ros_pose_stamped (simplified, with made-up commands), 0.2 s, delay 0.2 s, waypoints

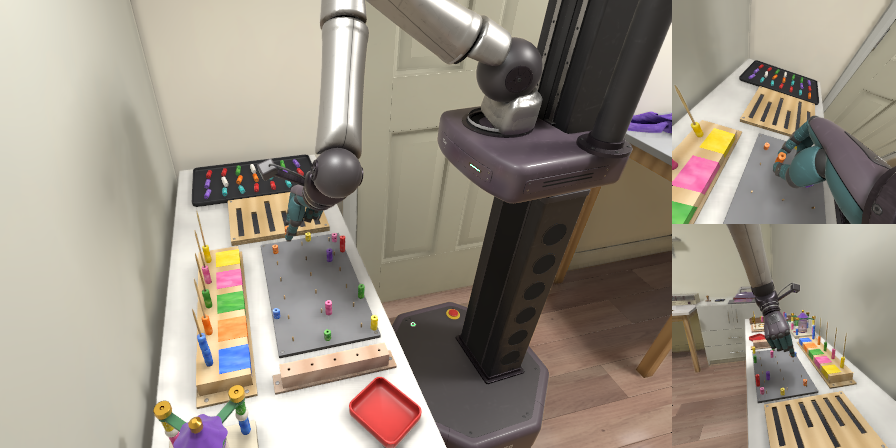R 506 14 94, 34 -7 -94, -19 -98 0, 1, tips 15 35 125, 16 58 126, 7 44 65, -10 41 59, -21 41 53. Base. Camera 614 699 611, -23 -78 -59, -96 29 -1
pose: {position: {x: 0.5063, y: 0.0135, z: 0.0945}, orientation: {x: 0.980, y: -0.095, z: 0.173, w: 0.017}}
gripper: {position: 0.0007}
thumb: {thumb_x: 0.0151, thumb_y: 0.0355, thumb_z: 0.1246}
index: {index_x: 0.0157, index_y: 0.0582, index_z: 0.1260}
middle: {middle_x: 0.0067, middle_y: 0.0443, middle_z: 0.0652}
ring: {ring_x: -0.0097, ring_y: 0.0411, ring_z: 0.0586}
little: {little_x: -0.0213, little_y: 0.0411, little_z: 0.0527}
base: {forward: 0.0000, left: 0.0000, turn_left: 0.000}

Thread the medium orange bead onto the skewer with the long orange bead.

pose: {position: {x: 0.6090, y: 0.1109, z: 0.1564}, orientation: {x: 0.985, y: -0.017, z: 0.174, w: 0.004}}
gripper: {position: 0.0009}
thumb: {thumb_x: 0.0161, thumb_y: 0.0450, thumb_z: 0.1217}
index: {index_x: 0.0168, index_y: 0.0512, index_z: 0.1226}
middle: {middle_x: 0.0067, middle_y: 0.0450, middle_z: 0.0640}
ring: {ring_x: -0.0098, ring_y: 0.0410, ring_z: 0.0587}
little: {little_x: -0.0208, little_y: 0.0408, little_z: 0.0528}
base: {forward: -0.0003, left: -0.0001, turn_left: 0.000}
